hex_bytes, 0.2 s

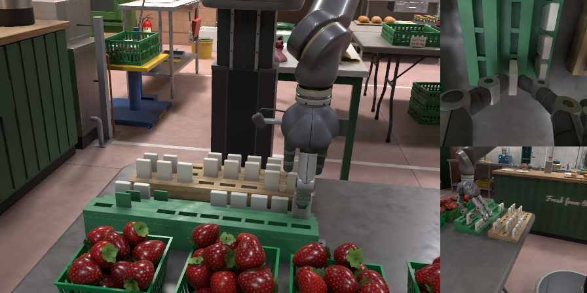R 163 392 723, 0 100 -2, 17 2 99, 8, tips 0 -18 175, 30 110 168, 0 14 178, -30 110 168. Base. Camera 500, 1 38 92, 100 -2 0

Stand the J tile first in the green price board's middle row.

8057F8846800800800FFF800800800800800800800800800800800800800800800
